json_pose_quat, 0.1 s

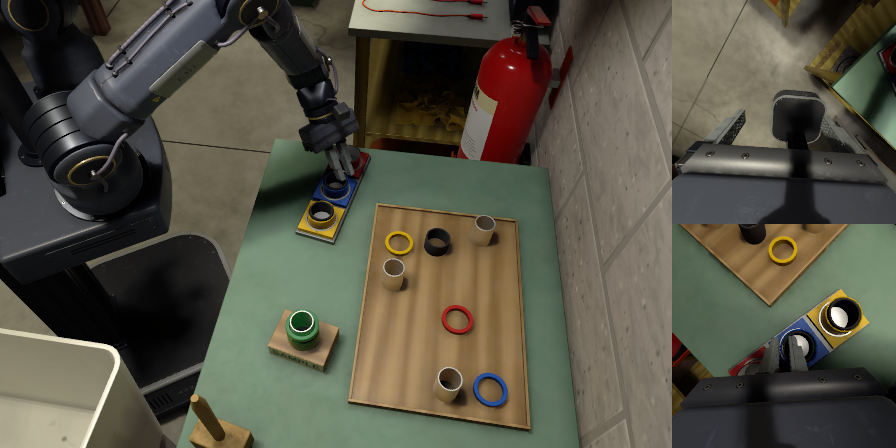R 500 -221 60, 12 -49 -86, -97 -22 0, 13. L 416 159 243, 0 0 -100, 0 -100 0, 110. Base. Camera 168 -881 870, 25 54 -80, 90 -43 -1
{"right": {"position": [0.500, -0.221, 0.060], "rotation": [0.163, 0.755, -0.601, 0.206], "gripper": 0.013}, "left": {"position": [0.416, 0.159, 0.243], "rotation": [0.000, 1.000, 0.000, -0.001], "gripper": 0.110}, "base": [0.000, 0.000, 0.000]}

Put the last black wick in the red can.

{"right": {"position": [0.502, -0.226, 0.072], "rotation": [0.162, 0.755, -0.601, 0.207]}, "left": {"rotation": [0.000, 1.000, 0.000, 0.000]}}
